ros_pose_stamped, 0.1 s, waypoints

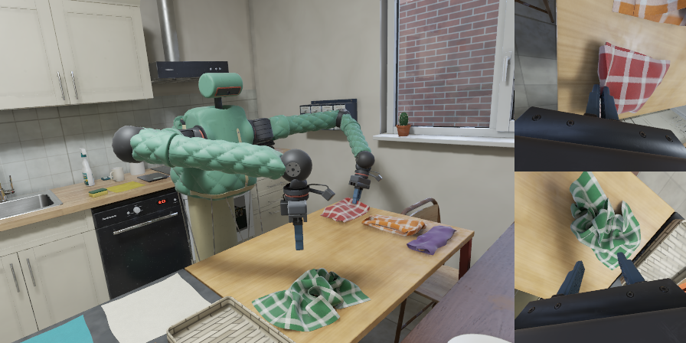R 905 -313 313, 0 0 -100, 71 -71 0, 61. L 601 381 167, -1 -39 -92, 0 -92 39, 5. Base. Camera 1498 -898 707, -77 60 -23, 63 78 -8
right_pose: {position: {x: 0.9050, y: -0.3135, z: 0.3126}, orientation: {x: -0.924, y: -0.381, z: 0.002, w: 0.001}}
right_gripper: {position: 0.0606}
left_pose: {position: {x: 0.6006, y: 0.3809, z: 0.1671}, orientation: {x: 0.980, y: -0.002, z: -0.002, w: 0.198}}
left_gripper: {position: 0.0045}
base: {forward: 0.0000, left: 0.0000, turn_left: 0.000}

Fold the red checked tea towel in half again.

right_pose: {position: {x: 0.9051, y: -0.3140, z: 0.3125}, orientation: {x: -0.925, y: -0.380, z: 0.000, w: 0.002}}
left_pose: {position: {x: 0.6019, y: 0.3952, z: 0.1591}, orientation: {x: 0.977, y: -0.003, z: 0.001, w: 0.214}}
left_gripper: {position: 0.0042}
base: {forward: 0.0000, left: 0.0001, turn_left: 0.000}
